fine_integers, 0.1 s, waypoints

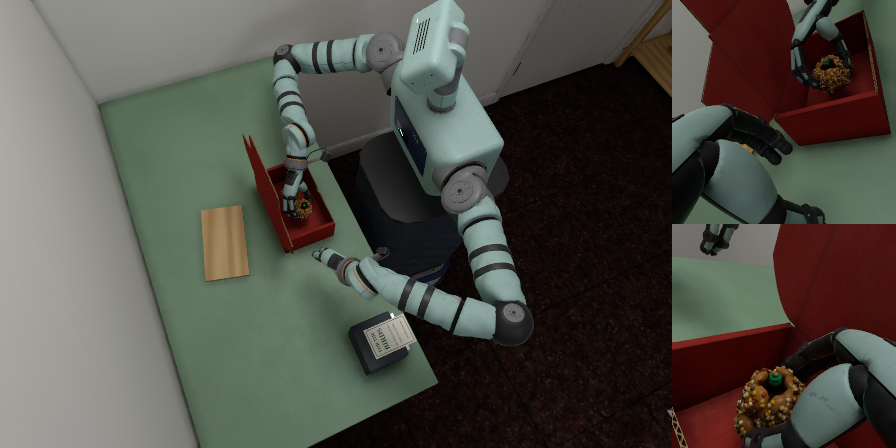R 420 23 78, -19 45 -88, 83 55 10, 44, tips 13 9 105, 18 65 105, 3 67 105. L 404 224 140, -14 -16 -98, -63 78 -4, 50, tips 13 -8 105, 18 -70 106, 3 -71 105. Base. Camera 607 571 1225, -21 -37 -91, -93 36 7
41995,2327,7768,-12517,-24137,-4494,4421,1303,922,10462,1778,6492,10538,349,6713,10536,40422,22384,14030,9794,-27887,1522,4999,1250,-804,10466,1779,-7036,10550,313,-7090,10533,0,0,0

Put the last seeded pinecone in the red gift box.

41875,2770,4427,-12437,-24136,-4528,3019,1390,2403,10277,1714,5720,10417,328,6097,10430,40427,22267,14055,9940,-27798,1574,4995,1253,-823,10464,1778,-7058,10551,316,-7107,10534,23,-82,-5
